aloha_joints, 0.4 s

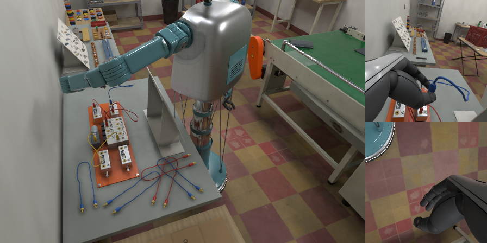R joints -14 15 -1 33 0 -23 1, -22 -415 604, -68 -22 -70, 73 -11 -67, 25, tips 15 27 124, 21 67 125, 4 67 126. L joints 28 87 -53 80 -21 64 137, 352 420 1106, -26 -73 -64, -94 34 0, 2, tips 14 -35 124, 16 -59 125, 7 -45 64. Torso joints 470. Base. Camera -588 1024 1795, 44 -60 -67, -80 -60 2
[0.492, 1.510, -0.917, 1.391, -0.370, 1.116, 2.391, 0.02, 0.014, -0.035, 0.124, 0.016, -0.059, 0.125, 0.007, -0.045, 0.064, -0.247, 0.254, -0.021, 0.580, 0.002, -0.409, 0.016, 0.26, 0.015, 0.027, 0.124, 0.021, 0.067, 0.125, 0.004, 0.067, 0.126, 0.470, 0.000, 0.000, 0.000]

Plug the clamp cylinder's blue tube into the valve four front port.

[0.495, 1.508, -0.916, 1.390, -0.376, 1.117, 2.395, 0.00, 0.016, -0.041, 0.122, 0.017, -0.053, 0.123, 0.007, -0.045, 0.063, -0.245, 0.254, -0.022, 0.577, 0.005, -0.409, 0.013, 0.26, 0.015, 0.027, 0.124, 0.021, 0.067, 0.125, 0.004, 0.067, 0.125, 0.470, 0.001, -0.001, -0.001]
